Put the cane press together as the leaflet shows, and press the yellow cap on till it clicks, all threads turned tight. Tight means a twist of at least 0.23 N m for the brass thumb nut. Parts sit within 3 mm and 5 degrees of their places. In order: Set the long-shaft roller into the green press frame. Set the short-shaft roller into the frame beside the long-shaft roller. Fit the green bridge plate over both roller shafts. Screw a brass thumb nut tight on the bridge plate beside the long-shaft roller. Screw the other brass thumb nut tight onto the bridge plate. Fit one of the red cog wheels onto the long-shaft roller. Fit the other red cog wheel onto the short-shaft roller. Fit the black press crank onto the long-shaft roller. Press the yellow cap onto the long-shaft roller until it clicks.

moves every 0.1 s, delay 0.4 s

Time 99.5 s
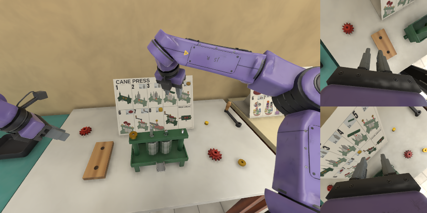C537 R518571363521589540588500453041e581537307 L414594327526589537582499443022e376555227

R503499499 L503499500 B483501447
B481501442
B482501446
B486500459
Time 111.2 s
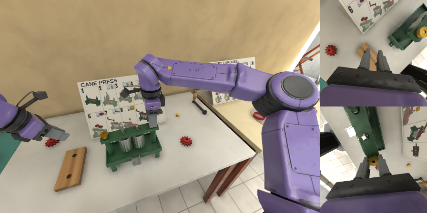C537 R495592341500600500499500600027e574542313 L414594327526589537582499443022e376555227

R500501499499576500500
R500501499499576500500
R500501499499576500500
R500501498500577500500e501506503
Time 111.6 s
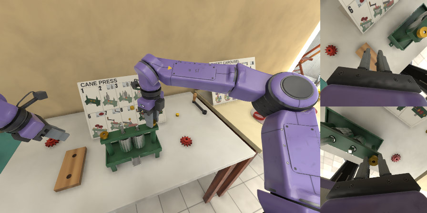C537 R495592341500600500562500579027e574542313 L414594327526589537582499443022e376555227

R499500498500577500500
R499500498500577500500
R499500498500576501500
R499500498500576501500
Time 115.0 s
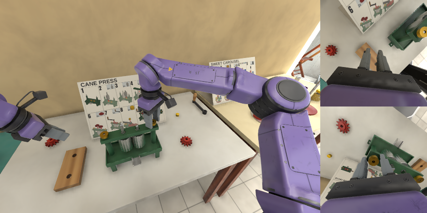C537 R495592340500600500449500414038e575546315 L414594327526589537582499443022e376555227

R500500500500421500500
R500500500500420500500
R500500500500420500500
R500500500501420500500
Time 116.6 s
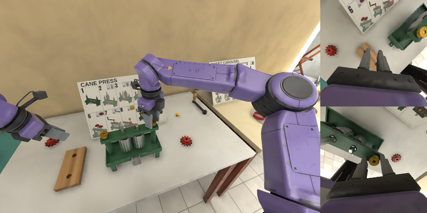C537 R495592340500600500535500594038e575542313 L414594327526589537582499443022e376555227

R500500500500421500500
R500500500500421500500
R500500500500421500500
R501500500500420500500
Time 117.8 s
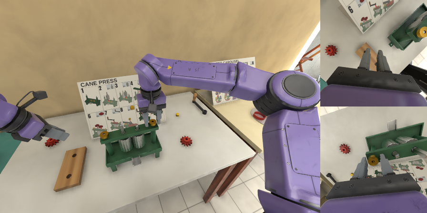C537 R495592340500600500407500464038e574541312 L414594327526589537582499443022e376555227

hold
R499500499500514500500
R499500499500537500500
R499500499500558500500
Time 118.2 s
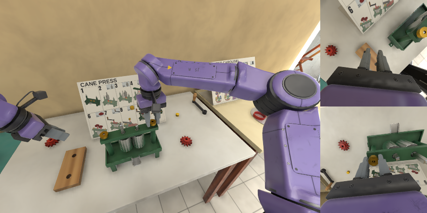C537 R495592340500600500408500461029e574541312 L414594327526589537582499443022e376555227

R499500499500572500500
R499500499500578500500
R499500499500580500500
R499500499500581501500
R499500499500581501500
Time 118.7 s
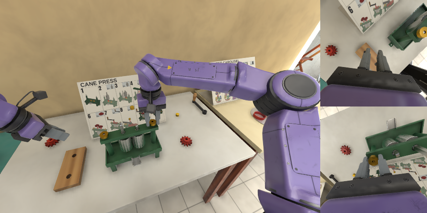C537 R495592340500600500400500494029e574541312 L414594327526589537582499443022e375555227

R499500500500581501500
R500500500500581500500
R500500500500580500500
R500500500500580500500e501505503
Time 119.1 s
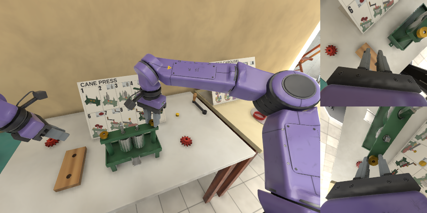C537 R495592340500600500427500568028e574541312 L414594327526589537582499443022e376555227

R500500499500580500500
R500499499500580500500
R500499499500580500500
R500499499500580500500
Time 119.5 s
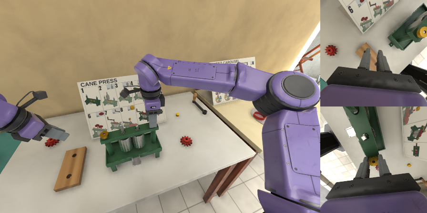C537 R495592340500600500491500600027e574541312 L414594327526589537582499443022e376555227

R500499498500580500500
R500499498500580500500
R500499498500580500500
R499499498500580500500
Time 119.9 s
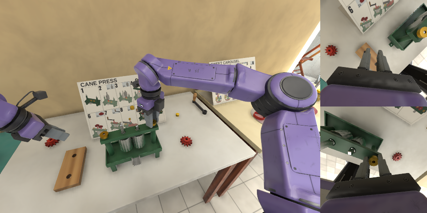C538 R495592341500600500575500567027e574543313 L414594327526589537582499443022e376555226

R499499498500580500500
R499499498500580501500
R499499498500580501500
R499499498500580500500
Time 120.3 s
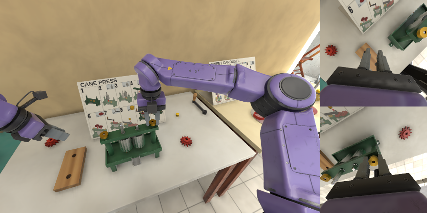C538 R495592341500600500600500501027e574543313 L414594327526589537582499443022e376555226

R498499498500580500500
R498499499500580500500
R498499499500580500500
R498499499500580500500
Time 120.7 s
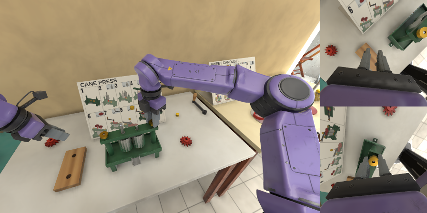C537 R496592341500600500560500420027e575544314 L414594327526589537582499443022e375555226

R498499499500566501500
R498499500500543501500
R498499500500522501500
hold
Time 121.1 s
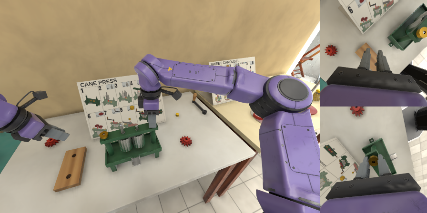C537 R495592340500600500482500402027e574545314 L414594327526589537582499443022e375555227

hold
hold
R499500500500500500500
hold
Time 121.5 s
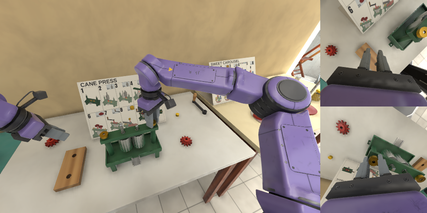C537 R496592340500600500440500420027e575545315 L414594327526589537582499443022e375555227

hold
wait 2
R500500500500500500500
hold
hold
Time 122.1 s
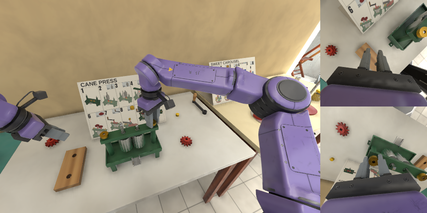C537 R496592340500600500438500422027e575546315 L414594327526589537582499443022e376555227

hold
R500500500500500500511
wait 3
R499500500500492500500
R499499500500472501500
R498499500500449501500
R499499500500432501500
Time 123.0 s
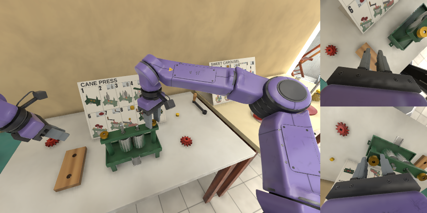C537 R496592340500600500438500422038e575546315 L414594327526589537582499443022e376555227

R499499500500424500500
R500500500501422500500
R500500500501421500500
R500500500501421500500
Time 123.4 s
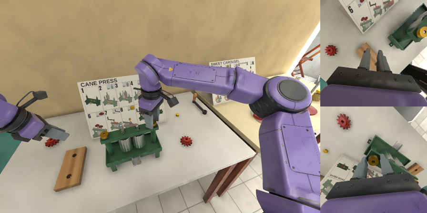C537 R495592340499600500472499404038e575545314 L414594327526589537582499443022e376555227

R500500500500420500500
R500500500500420500500
R500500500500420500500
R500500500500420500500
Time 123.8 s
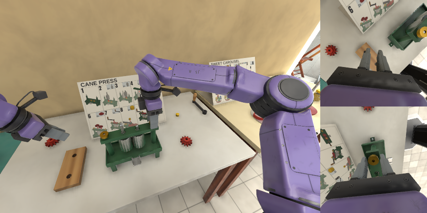C537 R495592340500600500541500409038e575544314 L414594327526589537582499443022e376555227

R500500500500421500500
R500500500500421501500
R500499500500421501500
R501499500500420501500
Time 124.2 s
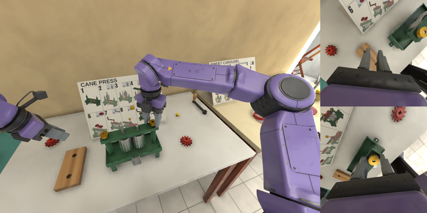C537 R495592340500600500597500478038e575543313 L414594327526589537582499443022e376555227

R501499500501420500500
R500500500501420500500
R500500500501420500500
R500500500500420500500
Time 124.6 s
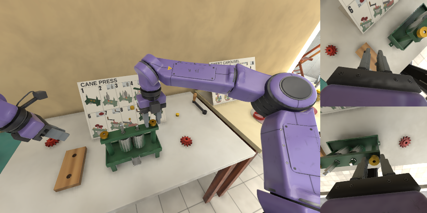C537 R495592340500600499583501556038e574542313 L414594327526589537582499443022e376555227

R500500500500420500500
R500500500500421500500
R500500500500421500500
R500500500500421500500
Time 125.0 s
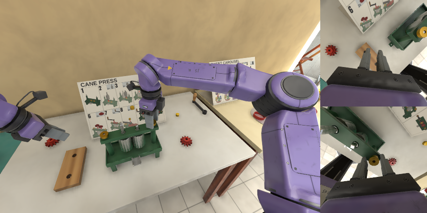C537 R495592340500600500515500599038e574542312 L414594327526589537582499443022e376555227

R500500499500420500500
R500500500500420500500
R500500499500420500500
R500500500500420500500
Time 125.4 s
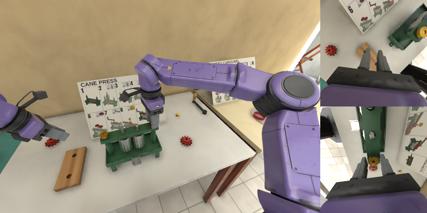C537 R495592340500600500438500579038e574541312 L414594327526589537582499443022e376555227

R500500500500427500500
R500500500500448500500
R500499500500470500500
hold
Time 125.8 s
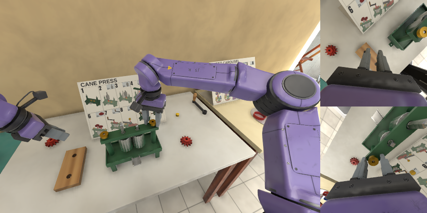C537 R495592340500600500400500508038e574541312 L414594327526589537582499443022e376555227

R500499500500496500462
hold
hold
hold
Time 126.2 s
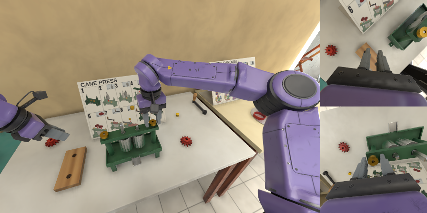C537 R495592340500600500407500464038e574541312 L414594327526589537582499443022e376555227

R500500499500507500500
R500500499500527500500
R500500499500549500500
R499500499499567500500
R499500499499576500500
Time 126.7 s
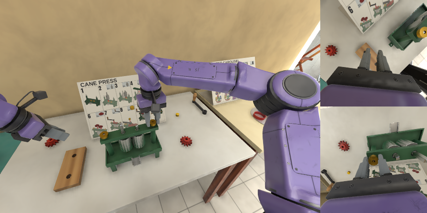C537 R495592341500600500407500463029e574541312 L414594327526589537582499443022e376555227

R499500499499579500500
R499500499500580500500
R499500499500580500500
R499500499500580500500
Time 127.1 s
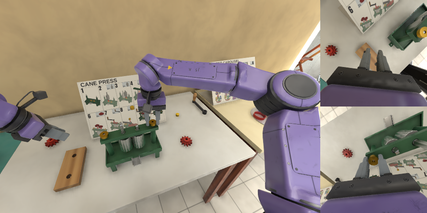C537 R495592341500600500400500498029e574541312 L414594327526589537582499443022e376555227

R499500499500580500500
R500500500500579500500
R500500499500579500500e501505503
R500500499500579500500
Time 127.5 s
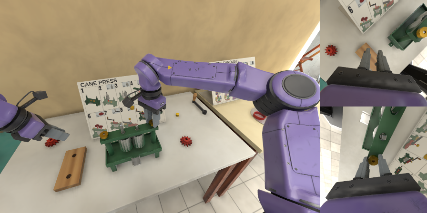C537 R495592340500600500438500578028e574541312 L414594327526589537582499443022e376555227

R500500499500580500500
R500500499500580500500
R500500499500580500500
R500500499499579500500
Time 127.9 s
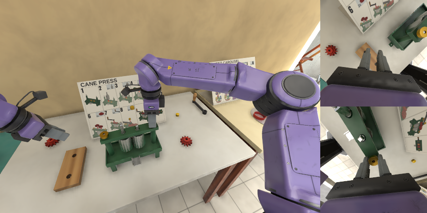C537 R495592340500600500515500599027e574542312 L414594327526589537582499443022e376555227

R500500499499579500500
R500500498499579500500
R499500498500580500500
R499500498499580500500
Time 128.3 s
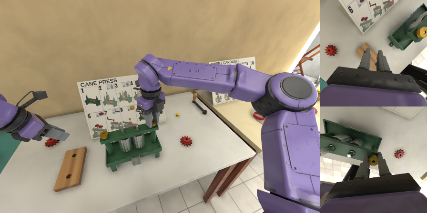C537 R495592341500600500583500556027e575543313 L414594327526589537582499443022e376555226

R499500498499580500500
R499500498499580500500
R499500498500579500500
R499500499500579500500
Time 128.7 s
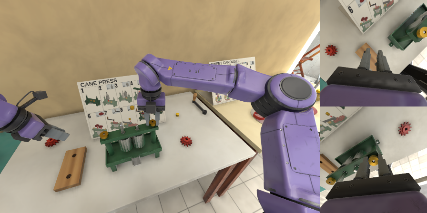C537 R495592341500600500598500478027e575543313 L414594327526589537582499443022e376555226

R499500499500579501500
R499500499499580501500
R498500499500580501500
R498500499500573500500
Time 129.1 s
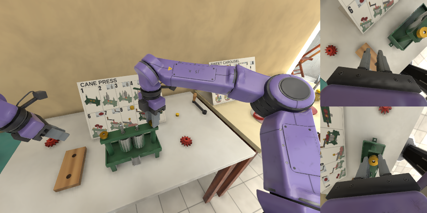C537 R495592340500600500551500414027e575544314 L414594327526589537582499443022e375555226

R498500499500552500500
R498500499500530501500
hold
hold
